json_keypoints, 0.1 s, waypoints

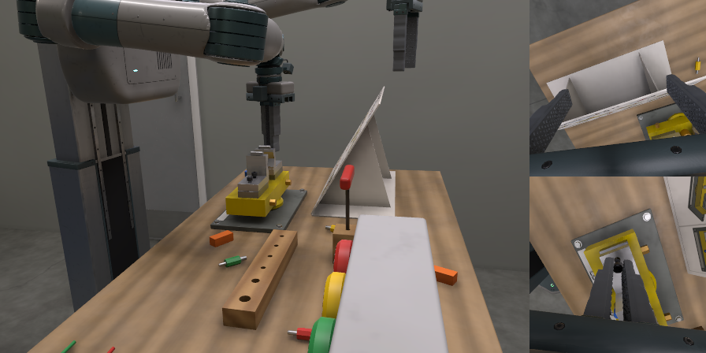R 396 121 141, 0 0 -100, 95 -31 0, 12. L 706 219 338, 0 0 -100, 0 -100 0, 128. Base. Camera 915 -899 387, -45 85 -27, 89 46 -4
{"right": {"points": [396.0, 121.6, 261.2, 380.7, 126.4, 141.2, 411.2, 116.4, 141.2]}, "left": {"points": [706.7, 219.2, 458.3, 706.5, 145.1, 338.3, 706.4, 293.1, 338.3]}, "base": [0.0, 0.0, 0.000]}

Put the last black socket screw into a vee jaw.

{"right": {"points": [395.9, 121.9, 250.9, 386.3, 125.1, 130.9, 405.3, 118.7, 130.9]}, "left": {"points": [706.7, 219.0, 458.3, 706.6, 145.1, 338.2, 706.4, 293.1, 338.4]}, "base": [-0.3, 0.1, 0.000]}
